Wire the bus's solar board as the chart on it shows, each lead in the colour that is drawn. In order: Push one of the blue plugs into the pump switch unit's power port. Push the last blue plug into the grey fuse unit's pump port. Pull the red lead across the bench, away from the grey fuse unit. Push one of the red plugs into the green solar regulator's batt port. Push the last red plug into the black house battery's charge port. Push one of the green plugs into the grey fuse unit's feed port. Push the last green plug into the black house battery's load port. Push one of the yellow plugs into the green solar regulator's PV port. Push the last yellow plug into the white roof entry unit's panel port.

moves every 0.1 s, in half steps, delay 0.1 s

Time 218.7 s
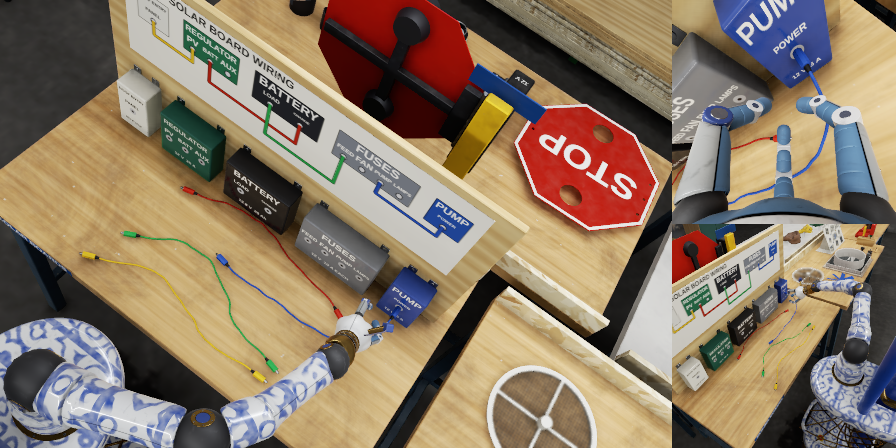C560 R591856384541562567502573432034t500475647i522512647m478512646e504792294

R414500523502460512500
R415502526502460512500
R415502528500462512500
R415504530500462512500
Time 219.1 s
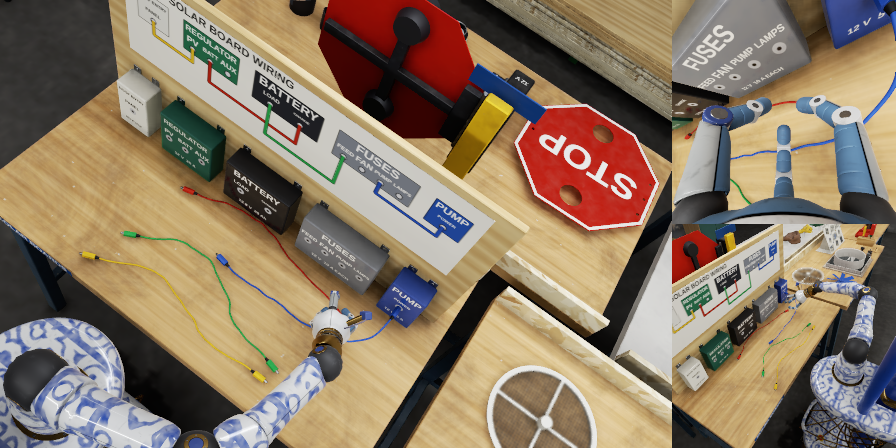C560 R572856389516563576515574435034t500475647i522512647m478512646e503796290

R416506532498460512500e509526507
R418508534497460510500e512524514
R418510534497462510500e513516520
R416510536495462511500e516512530
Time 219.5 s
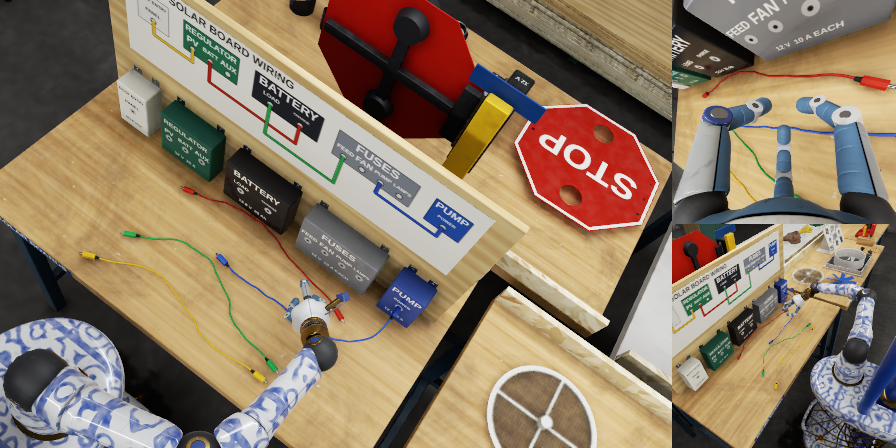C560 R554857396491565575527574439034t500475647i522512647m478512646e505800292

R418512536494460511500
R421516538493462509500
R421520540493462509500
R423522539493462507500e520520552
